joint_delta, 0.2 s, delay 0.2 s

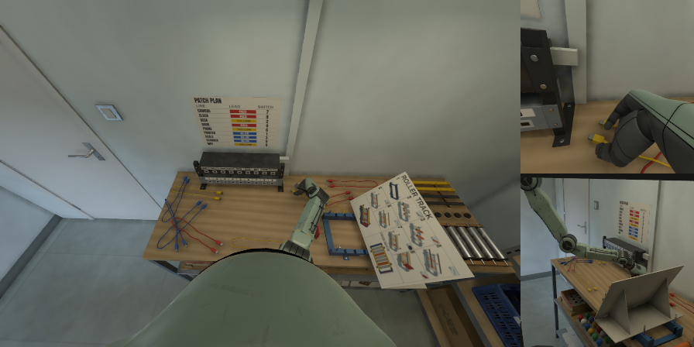R joints 27 24 58 30 -46 -4, 717 -194 50, 22 40 -89, 88 -47 0, 17, tips 19 31 149, 20 80 150, 8 53 90, -13 48 80. Torso joints 824. Base. Head 2 51. Camera 107 3 948, 63 3 -78, 4 -100 0

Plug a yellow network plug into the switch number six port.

R489526416524556470499t500500499i500500500m500500500r500500500 B500500500
